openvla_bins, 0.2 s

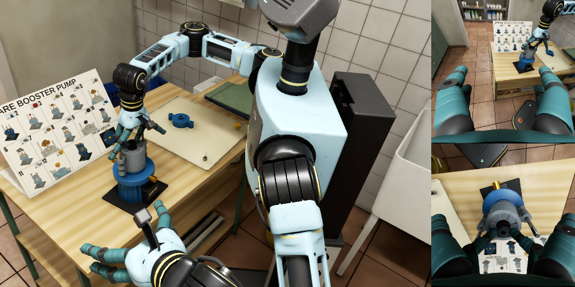R -239 1 1040, -8 78 62, -69 41 -60, 112, tips 18 -92 116, 19 93 115, -19 18 131, -19 -17 130. L -142 152 576, -59 -14 79, 76 -42 50, 112, tips 19 66 131, 19 -66 131, -19 -66 131, -19 66 131. Base. Camera 1670, 8 -78 -62

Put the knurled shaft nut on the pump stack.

128 129 129 128 128 128 255 128 128 128 128 128 128 128 128 128 128 128 128 128 128 128 128 128 128 255 128 128 128 128 128 128 128 128 128 128 128 128 128 128 128
